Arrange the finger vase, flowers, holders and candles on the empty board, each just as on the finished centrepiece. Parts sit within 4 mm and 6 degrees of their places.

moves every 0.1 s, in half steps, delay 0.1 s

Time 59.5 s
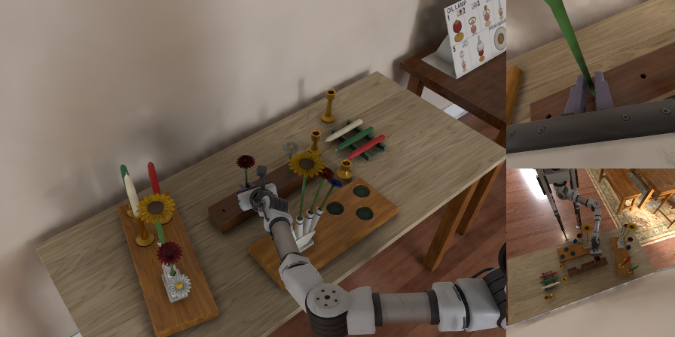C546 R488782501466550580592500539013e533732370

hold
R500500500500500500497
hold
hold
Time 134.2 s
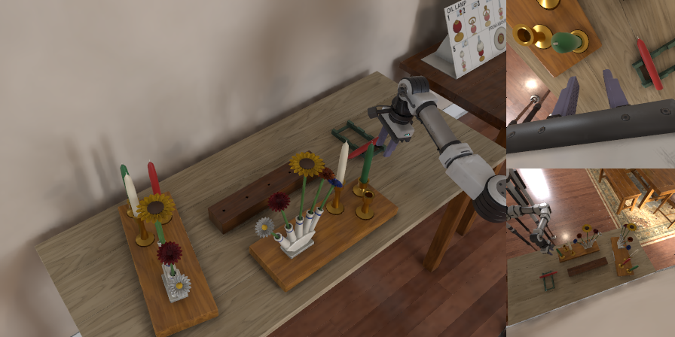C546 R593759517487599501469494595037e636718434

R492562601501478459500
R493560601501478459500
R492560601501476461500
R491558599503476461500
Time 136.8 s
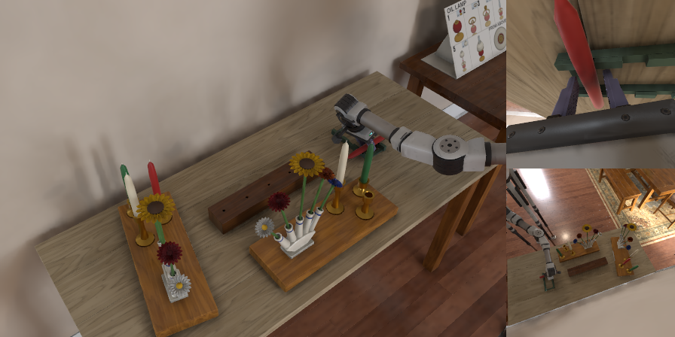C546 R598801562545589510440522577037e632739490

hold
hold
hold
hold
R500470498500502502500
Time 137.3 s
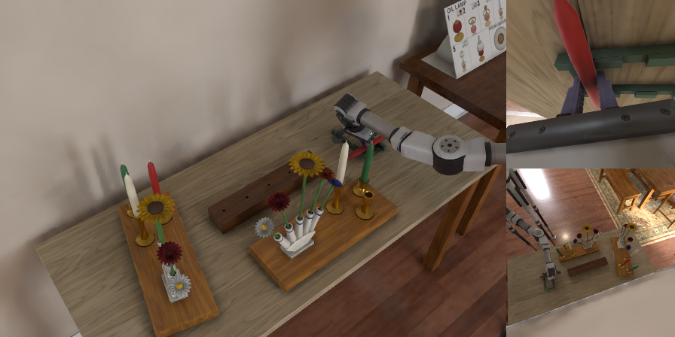C546 R598801562545589510440522577020e632739490

R499442496501502504500
R503426481496504511500
R508430464489504520500
R513432445485508531500e486462421
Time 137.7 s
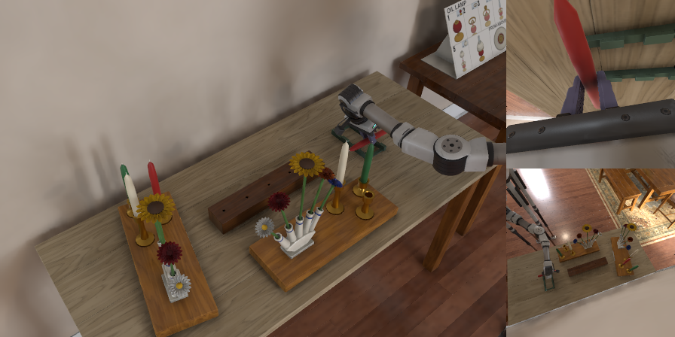C546 R598790560540591507441520578020e630735486

R514432432482510538500e491458414
R515432426481510540500e494448420
R516430428481510542500e498414421
R516432428481510542500e504408428
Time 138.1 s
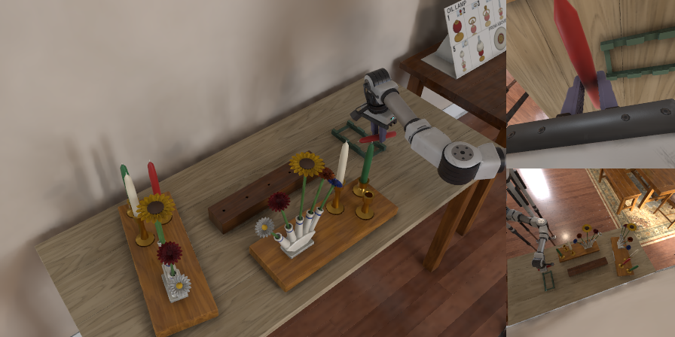C546 R601776546514599494441513580020e628726469

R515430426481512542500e510396441
R513434425479510540500e518392444
R508438421479510540500e523404449
R502444420481510540500e527422448
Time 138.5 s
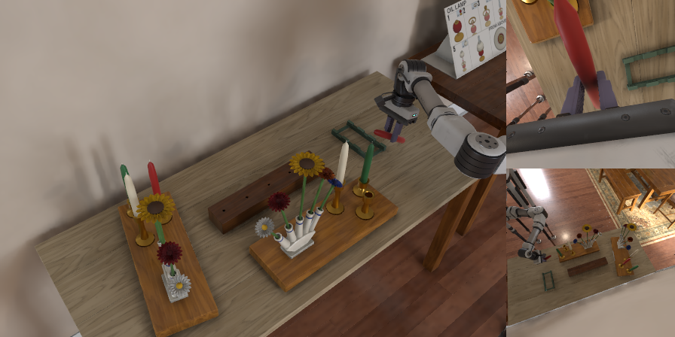C546 R604763531484597481444507583020e630706455

R496452418481510542500e531436446
R491460414481510542500
R486468411479510542500
R479474406479510542500e536470439
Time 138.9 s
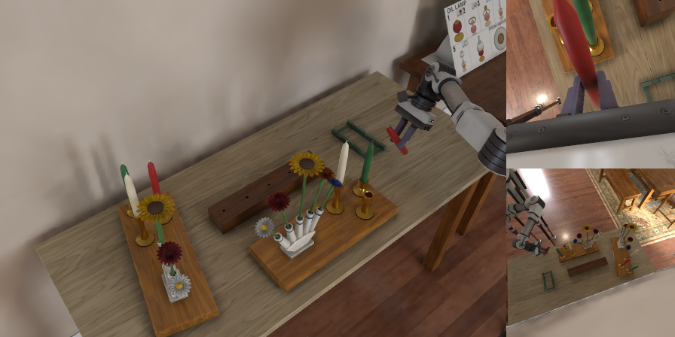C546 R603753514455585471449503586020e636691444

R475482405481510542500e537482436
R470486402481510542500
R468488402481510542500
R470490402481510542500e543494435
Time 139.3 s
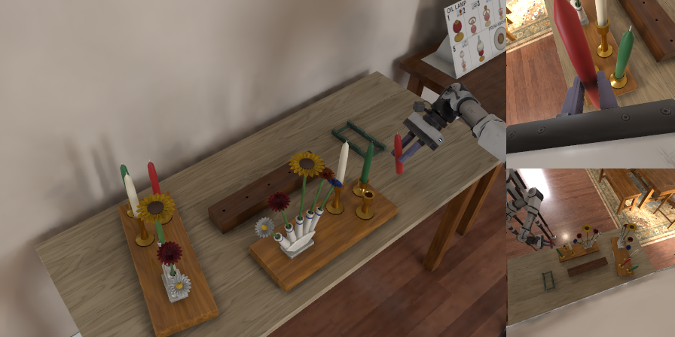C546 R597749492428560465456501590020e647684428

R474492409483510540500e539514436
R483494440488506526500e527512457
Re511506482
R498498498
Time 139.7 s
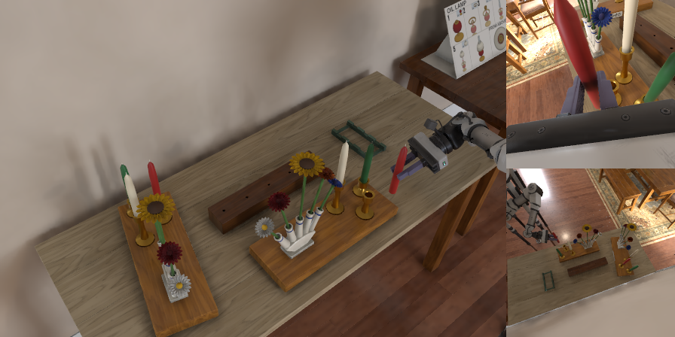C546 R594748479417542464461500592020e652686419

hold
hold
R475506507
R449514511
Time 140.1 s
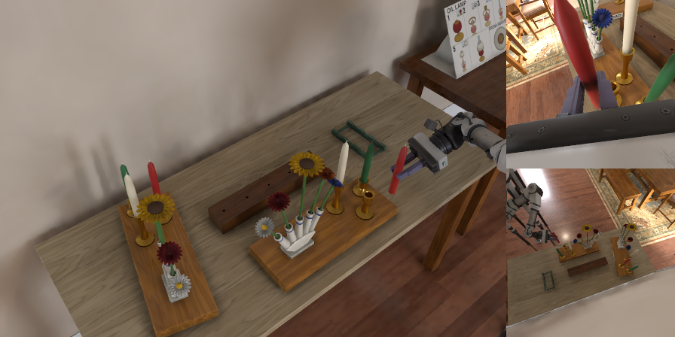C546 R593748479417542464460500592020e653686419

R435522513
R439520513
R453514510
R471510507
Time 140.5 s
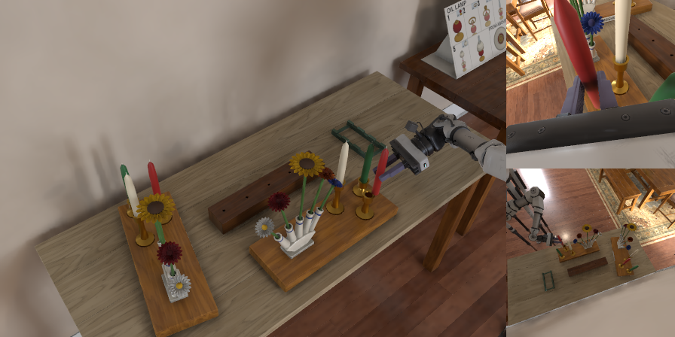C546 R581752482417542464460501592020e648690422

R486512502
R496518501
R500522500
R500524500
